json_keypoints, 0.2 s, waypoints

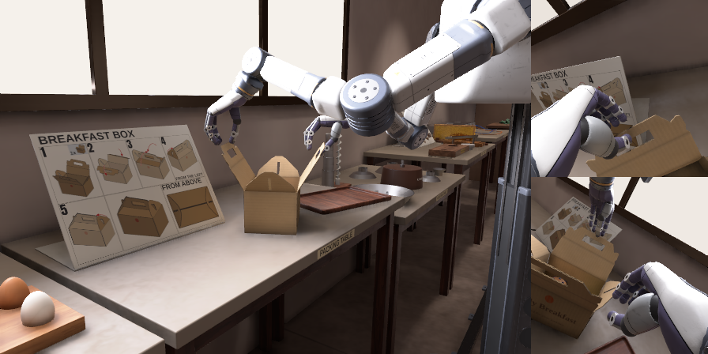R 455 -83 995, 43 21 -88, 90 0 44, 20, tips 15 30 124, 21 64 126, 4 64 126, -13 65 122, -27 67 109. L 700 37 1032, 0 -17 -99, -100 0 0, 20, tips 15 -29 125, 21 -64 126, 4 -64 126, -12 -65 122, -27 -67 109. Base. Camera 457 1116 1138, 12 -97 -19, -99 -12 0
{"right": {"points": [403.1, -107.9, 1100.2, 436.7, -83.1, 986.0, 472.5, -83.2, 1003.4], "thumb": [14.7, 29.5, 124.3], "index": [20.8, 64.5, 125.6], "middle": [4.5, 64.0, 125.5], "ring": [-12.7, 65.3, 121.9], "little": [-27.4, 67.0, 109.1]}, "left": {"points": [700.1, 57.6, 1150.1, 680.4, 37.3, 1031.8, 720.2, 37.2, 1031.9], "thumb": [15.0, -29.3, 124.6], "index": [20.9, -64.1, 125.7], "middle": [4.1, -64.1, 125.5], "ring": [-12.4, -64.7, 121.8], "little": [-27.3, -66.6, 109.1]}, "base": [0.0, 0.0, 0.000]}

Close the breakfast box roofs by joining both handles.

{"right": {"points": [407.2, -82.6, 1094.0, 440.2, -58.0, 979.5, 476.4, -58.0, 997.0], "thumb": [14.8, 29.2, 124.4], "index": [20.9, 64.4, 125.8], "middle": [4.5, 64.2, 125.6], "little": [-27.4, 66.9, 109.1]}, "left": {"points": [693.3, 57.7, 1137.2, 673.8, 37.4, 1018.9, 713.1, 37.3, 1019.0], "thumb": [14.8, -29.3, 124.6], "index": [20.9, -63.5, 124.9], "middle": [4.1, -63.5, 125.1], "ring": [-12.5, -65.0, 121.8], "little": [-27.2, -67.0, 109.1]}, "base": [-0.2, -0.3, 0.000]}
